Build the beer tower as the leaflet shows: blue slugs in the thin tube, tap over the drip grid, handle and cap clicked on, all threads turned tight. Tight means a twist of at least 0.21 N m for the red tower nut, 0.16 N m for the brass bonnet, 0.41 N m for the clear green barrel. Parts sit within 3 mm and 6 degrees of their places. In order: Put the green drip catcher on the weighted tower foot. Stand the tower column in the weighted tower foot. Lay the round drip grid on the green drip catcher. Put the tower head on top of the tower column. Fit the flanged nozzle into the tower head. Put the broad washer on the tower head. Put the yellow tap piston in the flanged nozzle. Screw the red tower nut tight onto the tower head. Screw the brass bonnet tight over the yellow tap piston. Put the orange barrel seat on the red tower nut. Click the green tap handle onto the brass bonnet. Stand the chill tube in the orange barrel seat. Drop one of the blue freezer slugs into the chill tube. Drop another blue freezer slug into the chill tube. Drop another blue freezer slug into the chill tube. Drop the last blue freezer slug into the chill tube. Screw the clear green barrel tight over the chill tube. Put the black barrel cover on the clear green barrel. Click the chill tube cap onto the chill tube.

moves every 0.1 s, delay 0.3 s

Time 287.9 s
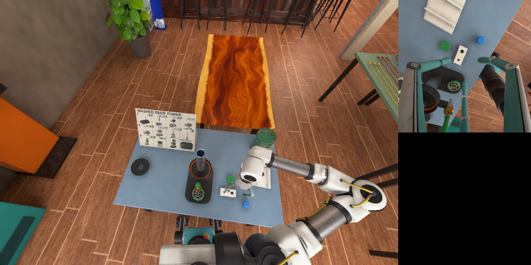C558 R552726303499600499476499403078t500454699i539522699m461523699e636647278

R529551479
R527545481
R521535486
R514525490
R507513494
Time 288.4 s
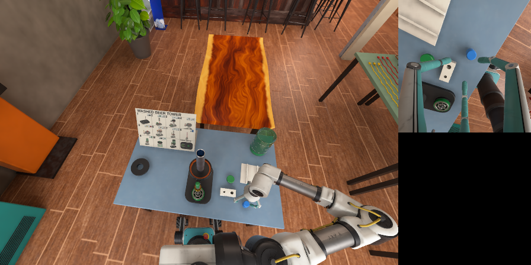C558 R567753294499600499476499403078t500454699i539522699m461523699e644658258

R502505497
hold
hold
hold
hold
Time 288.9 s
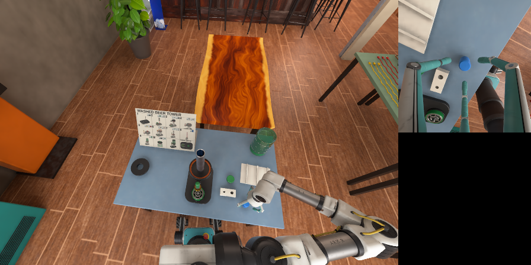C558 R572762290499600499476499403078t500454699i539522699m461523699e645660250

hold
hold
hold
R499499500
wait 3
R499505499t500503500i498499500m502499500
R499512499t500508500i493496500m507496500
R499519499t500512500i490494500m510494500
R499522499t500512500i490494500m510494500
R499519499t500511500i490494500m510494500
R499514499t500511500i489494500m510494500
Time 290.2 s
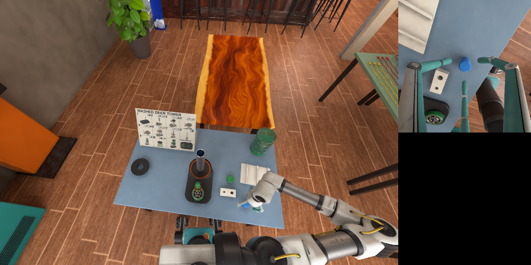C558 R572763291499600499476499403073t500458699i537521699m463522699e645660251

R499507499t500511500i489494500m510494500
Rt500510500i490495500m510494500
Rt500503499i495497498m505497499
Rt500508497i488493495m512493496
Rt500515495i481488492m520489492
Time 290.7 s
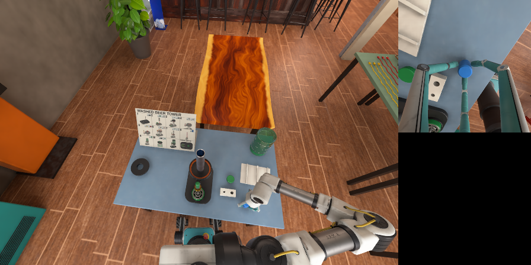C558 R572771290499600499476499403034t500477699i520512700m479512699e644662254

Rt500516495i480489493m520489492
hold
Rm519488493
Ri480489493
Rt500514496
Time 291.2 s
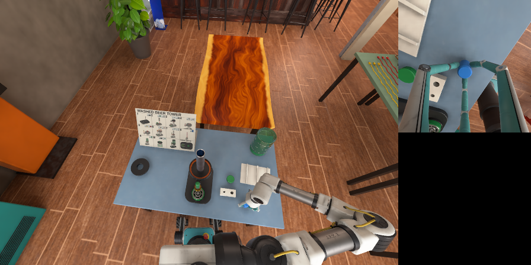C558 R572771290499600499476499403030t500479699i518510699m481511699e644662254

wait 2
R498492499
R498484500
R496475501
R492470504
R488466507
R483462509e498491513
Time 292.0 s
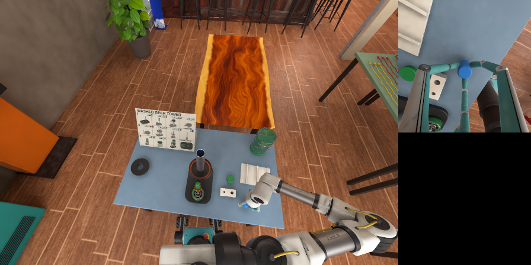C558 R572768290499600499476499403030t500479699i518510699m481511699e645661253

R477457513
R472452516
R469448518
R467446519
R466445519i480490493m519487492
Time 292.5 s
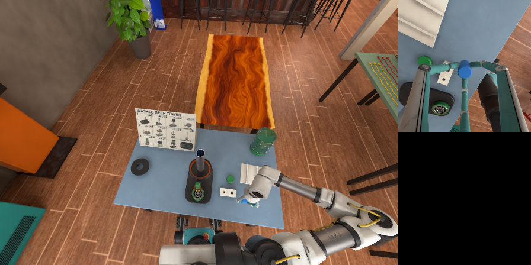C558 R567754294499600500476500403030t500479699i518510699m481511699e644658257

R465445519
R466445519e479472538
R466445519e477469534
R466445519
R466446519
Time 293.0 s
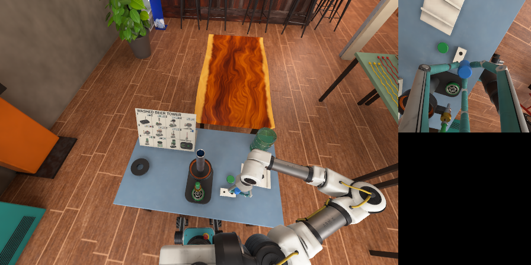C558 R552729303500600500476500403030t500479699i518511699m481511699e637649277

R466445520
R466445519
R466445519i482489493e471469521
R466445519
R466446519
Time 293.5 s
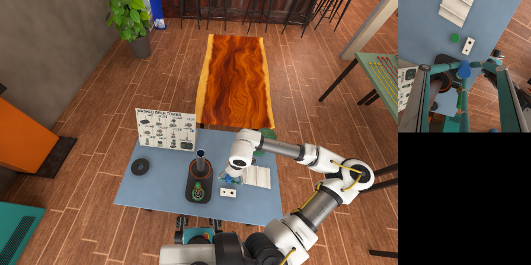C558 R537705312500600499476499403030t500479699i518511699m481511699e625635293

R467447518
R470453517
R473460515
R476468513
R478474512
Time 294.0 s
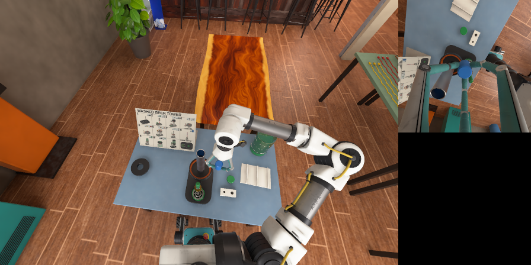C558 R523681321500600499476499403030t500479699i518510699m481511699e610621302

R479480511e481488506
R479485511
R477491512
R476496513
R477501513
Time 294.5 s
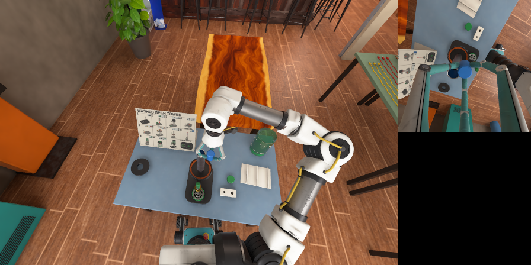C558 R514669327500600499476499403030t500479699i518510699m481511699e599614307

R480503510
R487503506
hold
hold
hold
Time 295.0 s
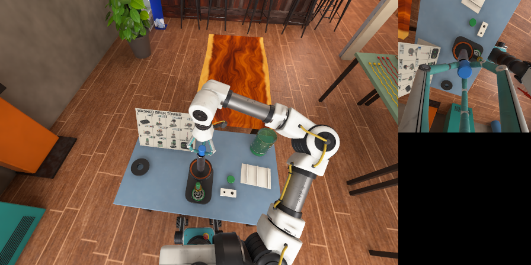C558 R505668332500600499476499403030t500479699i518510699m481511699e589611311

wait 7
R499499498
hold
hold
hold
hold
R499500499
R499501498
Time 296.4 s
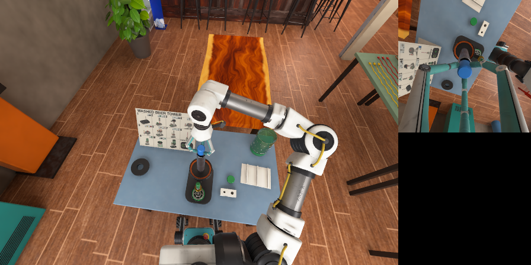C558 R504669333500600499476499403030t500479699i518510699m481511699e589611312

R499503498
R499505499
R499505499m520488492
R499506499
R499505499
R499505499
R499505499
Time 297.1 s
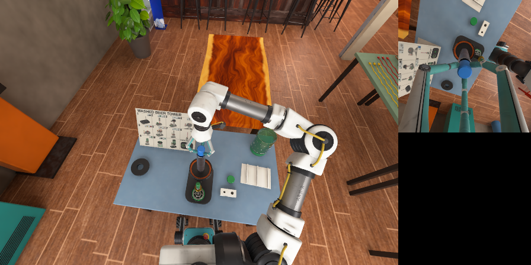C558 R504670333500600499476499403030t500479699i518510699m481511699e589612312

R499505499
R499505498
R499505498
R498505498
R498505499
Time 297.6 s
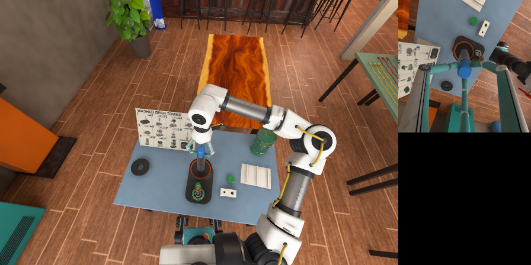C558 R504673333500600499476499403030t500479699i518510699m481511699e589613313

hold
R499501499
hold
hold
Rt500507498i491494497m510493496
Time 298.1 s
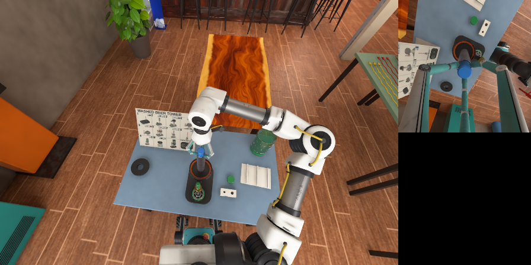C558 R504676333500600499476499403030t500479699i518510699m481511699e589615313

R499498499t500499500i500500501m500500501
R499497499i501501500m499500500
R499496499t500499500i501501500m499501500
R499494499t500498500i501501499m499501499
R499492499t500497500i502501500m498501500
R502489500500499500500t500491500i508504500m493504500
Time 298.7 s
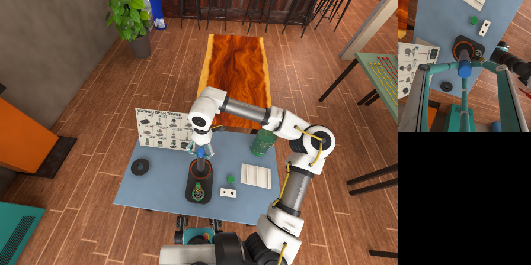C558 R504676333500600499476499403033t500477699i520511700m479512700e589615313

R506487502t500486500i512507500m488507500
R512488505500498500500t500483500i515509500m485509500
R518492508t500483500i516509500m484509500
R526497513500497500500t500483500i516509500m485509500
R533501516500496499500t500483501i516509500m485509500e526509490
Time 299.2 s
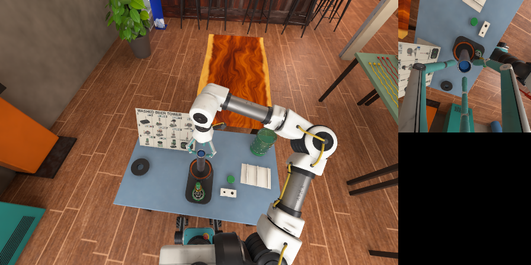C558 R505672334499600499477499403056t500465699i529517699m470517699e590614312

R540505519500495499500t500482501i516509500m485509500e529511488
R543507521501494499500t500483500i515509500m484509500
R542509521501494500500t500483500i515509500m484509500
R541511521500494500500t500483500i515509500m485508500
R540513520500493500500t500483500i515509500m485508500
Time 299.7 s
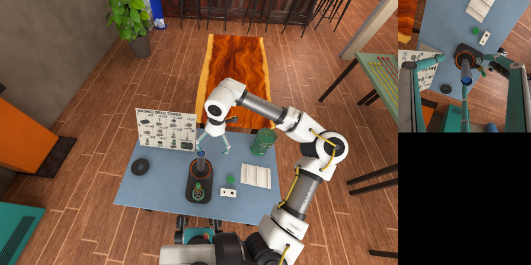C558 R519672341500600499482499402114t500436700i555531700m446532700e599616309

R540515520500493499500t500483500i515509500m485508500
R539517519501493499500t500488500i512507500m488507500
R538519518501493499500
R540522519501491499500i502501500
R543525521500490500500e519517488
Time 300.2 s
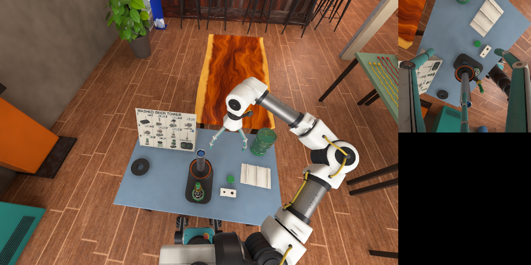C558 R537678350499600499492499400172t500407700i580546700m420546700e610624304

R547529524500490500500
R550531525500489500500
R552532525501489499500
R552531525501489499500
R552532525501489499500
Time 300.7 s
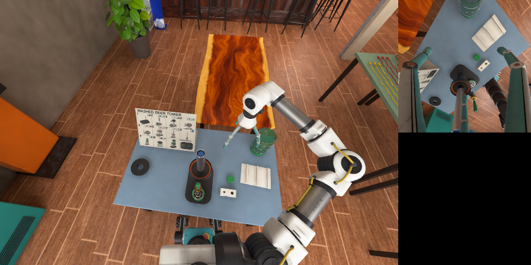C558 R557689360499600499506499400175t500404700i583548700m416548700e618631299

R552532526501489500500
R552532526501490500500
R552532526501491499500e503512500
R552532526501491499500
R552531526501492499500
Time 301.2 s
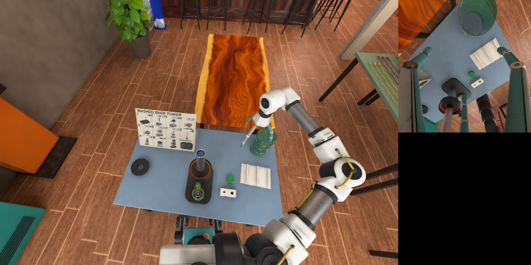C558 R578702371500600499522499402175t500404700i584548700m416548700e623640296

R549530523501493499500
R543526521501495499500
R533520516501496499500
R523513511
R512507505
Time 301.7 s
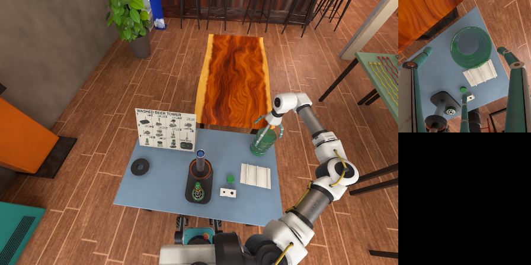C558 R603719384500600499535499407175t500404700i584548700m416548700e623646297

hold
R500499500
R499498499
hold
hold
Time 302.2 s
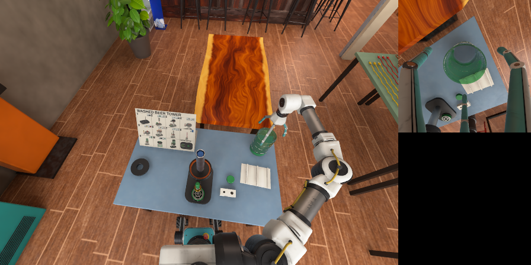C558 R611724388500600499538499407175t500404700i584548700m416548700e621649299

hold
R499506499t500505500i495497500m505497500
R499516499t500511500i490494500m510494500
R499531498t500511500i490494500m510495500
R499541498t500511499i491495499m509495499
R499543498t500511499i491495499m509495499
R499538498t500511500i490494500m509495500
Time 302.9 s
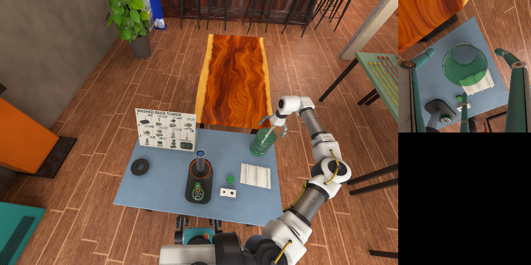C558 R611727388500600500538499407162t500412700i576544700m424544700e622650299

R498527498t500512500i489494500m510494500
R499518498t500513500i489494500m511494500
R499509499t500511500i491495500m510494500
Rt500501500i500499500m504497500
Rt500509501i488492501m512492501
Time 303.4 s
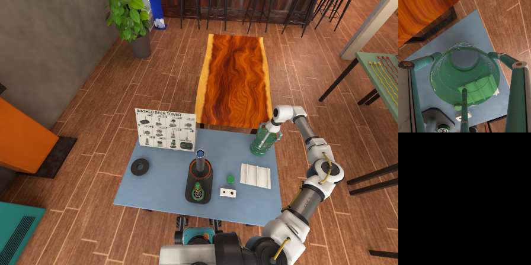C558 R611743388500600499538499407131t500428700i562536699m437537700e621657300

Rt500520500i474484500m525485500
Rt500529499i463478497m536479498
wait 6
R499492498
R498484497500499500500
R495475496500496500500
R490468494500492500500
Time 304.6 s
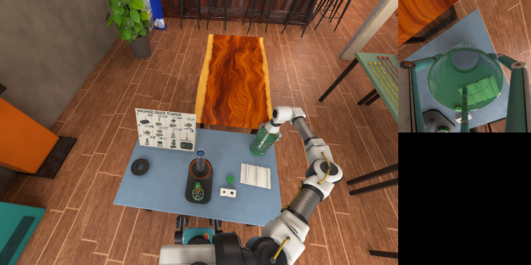C558 R611745388500600500538500407118t500436699i557533699m443534699e621658300

R484465492500489500500
R481464490500486500500e503485496
R476463487500483500500e503484496
R471461485500480500500
R465456482500474500500i463479497
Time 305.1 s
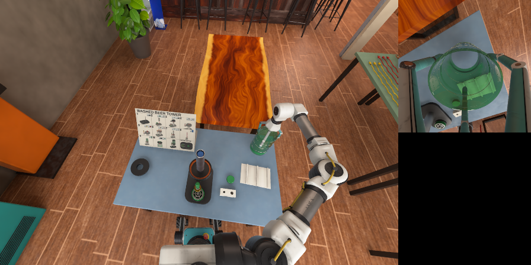C558 R608736386500600500545499411118t500436699i557533699m443534699e622654298

R460452480500469500500
R457449477499464500500
R456448477499461500500
R456448477499459500500
R456448477499457500500
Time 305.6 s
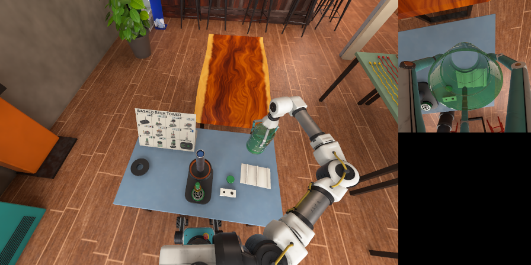C558 R597722381501600500569500428118t500436699i557533699m443534699e624646295

R456448477499456500500e492480504
R456448478499454500500e490478505
R457449478500454500500
R457450478500454500500
R457450478500454501500i464479497m536480498
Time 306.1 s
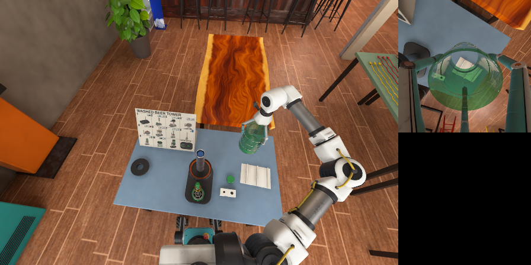C558 R577698370501600500599499488118t500436699i556534699m443534699e622639296

R457450478499453500500e483476508
R457449478499453500500e481468505
R457449478500454500500e479460501
R456449477500454500500e477457498
R457449477500455500500e475458497
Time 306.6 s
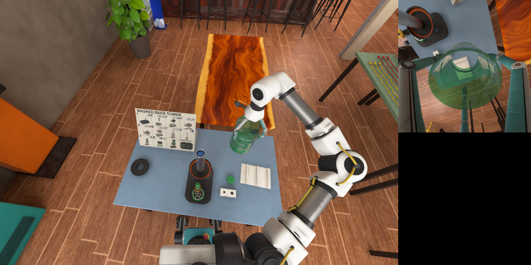C558 R560678362500600501587499550118t500436699i556534699m443534699e616629299

R458450478500457500500e473460497
R459453479499461500500e473462495
R463459481500467500500e476471497
R467466483500472500500e479480500
R470472484500477500500e482488503
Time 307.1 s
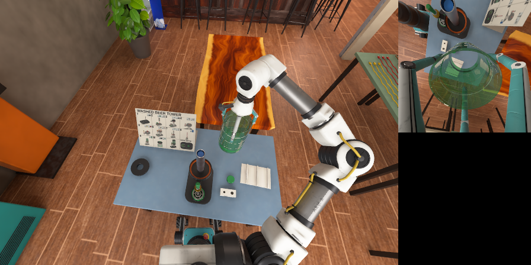C558 R540654352500600501527499596118t500436699i557534699m443534700e605610299

R472476485500480500500e483490504
R472481485500482500500e484492504
R472485485500484500500m537481497
R473489485500486500500
R473492486500487500500
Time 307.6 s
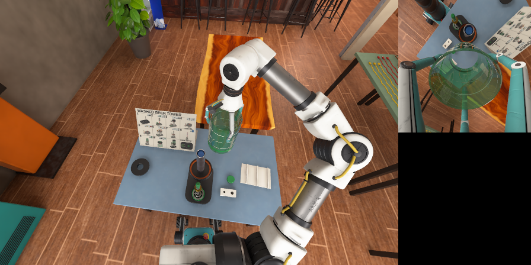C558 R526640345500600500484500599118t500436699i557534699m443534700e595600299

R469495483500486500500
R464498481500484500500
R465501482500486500500e483497506
R471506485500488500500e488499505
R482518490500492501500e498506506
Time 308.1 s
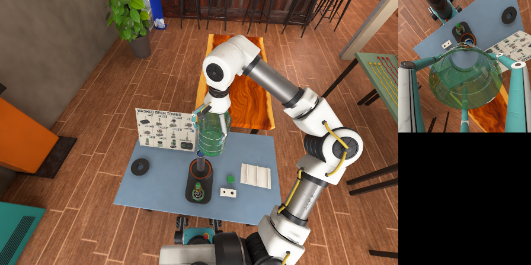C558 R514636339500600501462499592118t500437699i557533699m443534700e587597302

R491532494500495501500i464480497m536480497e508514508
R497548498e515521510
R499558499e516525512
R499564498e515527513
R499566498e513528513
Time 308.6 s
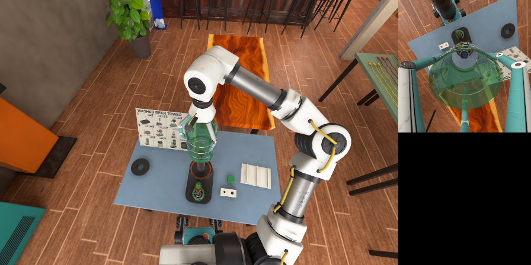C558 R504640334500600501447499585118t500437699i557533699m443534700e583597305

R499567498e511532515
R499566499
R499562499
R499556498
R499543498
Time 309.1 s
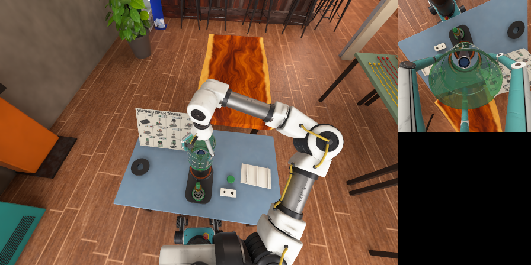C558 R504667333500600501447499585118t500437699i557534699m443534699e589609310

R499530498
R499515499
hold
Ri463481497
hold
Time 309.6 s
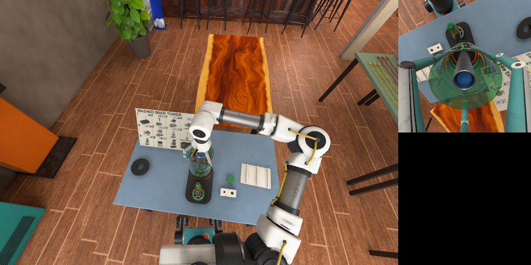C558 R503693333499600500447499585118t500437699i557534699m443534700e591620315

hold
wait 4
R498499498500500498500
R498501499499500496500
R498502499499500495500
R496502499499500495500
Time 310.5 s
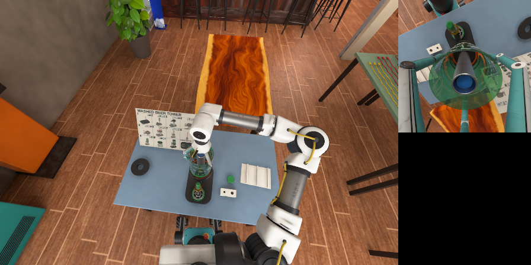C558 R503696333499600500447499585118t500437699i556534699m443534699e591621316

R494502499499500495500e486495504
R495502500
R496501500
R496500499i464480497m537481497
R495499499
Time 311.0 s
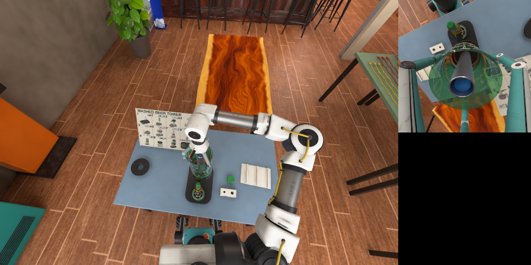C558 R503697333506600499447504585118t500437699i556534699m443534699e586620317

R494499500
R494499500
R499499498501500502500
R503500498501500504500
R506500496502500505500
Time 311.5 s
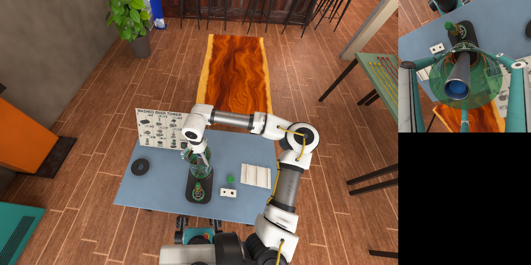C558 R501698333507600499447505585118t500437699i557534699m443534699e583620318

R506500498501500505500
R504501498501499504500
R503502498
R502503498
R501503498
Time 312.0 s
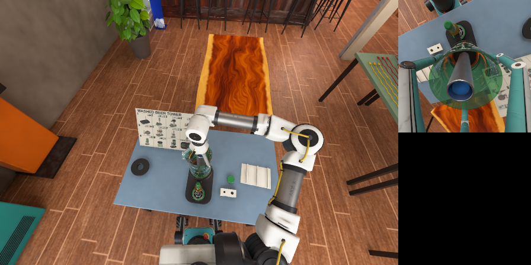C558 R502699333502600500447501585118t500437699i556534699m443534699e588621317

hold
hold
R499500499500501500500t500525499m536482497
R499501499500506500500i465481497m535482498
R499502499500513500500
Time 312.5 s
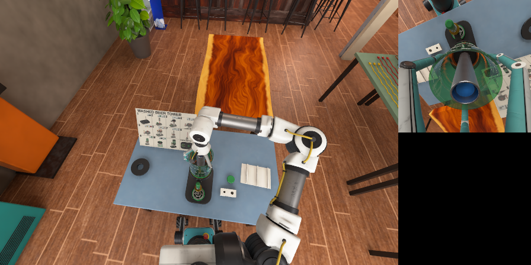C558 R503700333500600500446500584118t500437699i557534699m443534699e590623317

R499502499500523500500t500524499i466482498m534482498
R499502499500533500500
R499502499500544500500
R499502499500551500500t500523500i466483498m532482498
R500503500499556500500
